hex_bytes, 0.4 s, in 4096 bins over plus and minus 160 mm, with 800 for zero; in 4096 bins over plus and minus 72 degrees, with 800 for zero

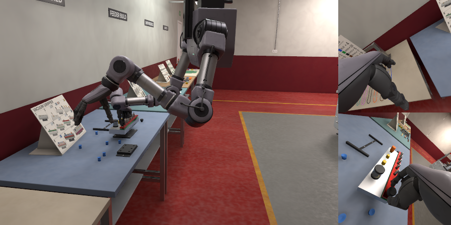R -286 490 1699, 0 100 0, 26 0 97, 16, tips 15 25 124, 22 67 126, 5 44 68, -11 41 61, -28 39 54. L -267 279 991, 0 100 0, 100 0 10, 96, tips 15 12 123, 26 -105 124, 5 -106 125, -16 -106 122, -40 -102 103. Base. Camera 615, 0 24 97, 100 -1 0

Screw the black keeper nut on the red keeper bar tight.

80C8177FC80B80629BD5F8008008008038108008008128248048008178057EF83A800800800800800800000800800800800800800800800800800800800800800800800800800
